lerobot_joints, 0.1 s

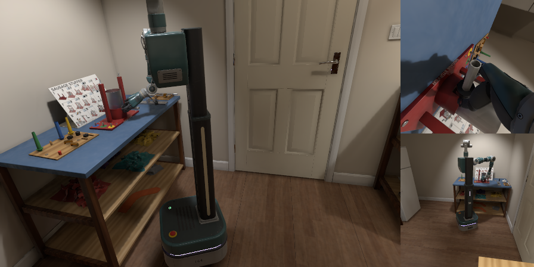R joints -24 100 -58 105 -89 -56 90, 320 -497 842, 76 -49 -42, 46 87 -18, 48, tips 16 15 124, 25 78 125, 6 79 125, -10 41 58, -22 41 52. Torso joints 738. Base. Camera 88 1136 1349, -15 -89 -43, -98 19 -7
{"j1.pos": -23.7, "j2.pos": 100.4, "j3.pos": -58.1, "j4.pos": 104.9, "j5.pos": -89.4, "j6.pos": -55.8, "j7.pos": 90.5, "grip.pos": 50, "thumb_x.pos": 16.3, "thumb_y.pos": 15.1, "thumb_z.pos": 124.4, "index_x.pos": 24.5, "index_y.pos": 77.8, "index_z.pos": 125.3, "middle_x.pos": 6.4, "middle_y.pos": 78.8, "middle_z.pos": 125.4, "ring_x.pos": -9.6, "ring_y.pos": 40.7, "ring_z.pos": 57.5, "little_x.pos": -22.1, "little_y.pos": 40.7, "little_z.pos": 52.3, "t1.pos": 738.4, "forward.pos": 0.0, "left.pos": 0.0, "turn_left.pos": 0.0}

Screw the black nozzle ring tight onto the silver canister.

{"j1.pos": -22.4, "j2.pos": 102.4, "j3.pos": -56.9, "j4.pos": 110.9, "j5.pos": -75.5, "j6.pos": -48.5, "j7.pos": 70.0, "grip.pos": 58, "thumb_x.pos": 15.3, "thumb_y.pos": 11.1, "thumb_z.pos": 124.4, "index_x.pos": 24.6, "index_y.pos": 81.0, "index_z.pos": 125.3, "middle_x.pos": 6.4, "middle_y.pos": 82.0, "middle_z.pos": 125.4, "ring_x.pos": -9.6, "ring_y.pos": 40.7, "ring_z.pos": 59.5, "little_x.pos": -22.1, "little_y.pos": 40.7, "little_z.pos": 54.3, "t1.pos": 738.4, "forward.pos": -0.1, "left.pos": 0.0, "turn_left.pos": 0.0}
